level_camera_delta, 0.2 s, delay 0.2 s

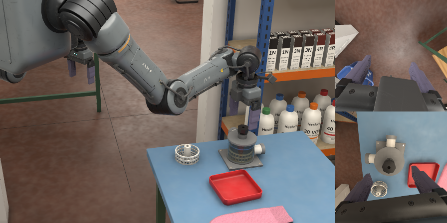R 260 811 1423, 0 100 0, 49 0 -87, 94. L -327 865 1832, 0 100 0, 79 0 -61, 94. Base. Camera 975, 1 49 87, 100 -2 0

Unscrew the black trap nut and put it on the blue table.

R505521507500489500460 L500501500 B500500500
